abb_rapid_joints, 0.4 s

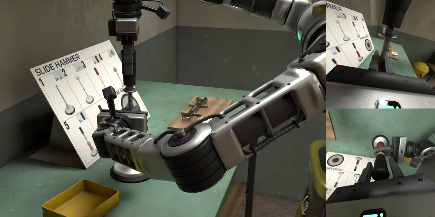R joints 106 7 -92 67 -75 96 -134, 496 -3 286, 1 0 -100, -24 97 0, 47. L joints 59 33 -81 78 -11 42 -108, 499 -22 168, 7 -100 -3, -100 -7 0, 12. Torso joints 473. Base. Camera 176 963 546, 22 -91 -34, -97 -24 -1
T_ROB_R: MoveAbsJ [106.2,7.4,-92.3,66.7,-75.4,95.8,-134.1], vmax, fine, tool0;
T_ROB_R: g_MoveTo 47.2;
T_ROB_L: MoveAbsJ [59.2,33.4,-80.6,77.9,-11.3,41.8,-107.7], vmax, fine, tool0;
T_ROB_L: g_MoveTo 11.6;
Set_torso [472.7];
Set_base [0.0,0.0,0.0];

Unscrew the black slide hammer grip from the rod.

T_ROB_R: MoveAbsJ [108.5,7.1,-96.8,66.0,-71.3,93.2,-85.2], vmax, fine, tool0;
T_ROB_L: MoveAbsJ [58.3,32.9,-80.7,76.7,-11.5,42.1,-108.6], vmax, fine, tool0;
T_ROB_L: g_MoveTo 0.4;
Set_base [-0.3,0.0,0.0];
